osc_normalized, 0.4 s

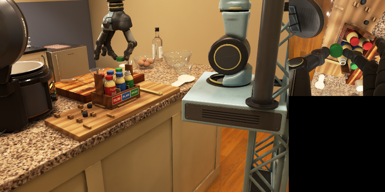R 488 58 266, 3 -5 -100, 100 0 3, 28, tips 0 -28 175, 30 95 176, 0 23 177, -30 98 175. Camera -44 982 470, 40 -85 -34, -91 -41 -5

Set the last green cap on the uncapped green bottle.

[0.036, -0.127, 0.189, 0.010, 0.003, -0.727, 0.83, 0.000, 0.000, 0.000, 0.000, 0.000, 0.000, 0.000, 0.000, 0.000, 0.000, 0.000, 0.000]
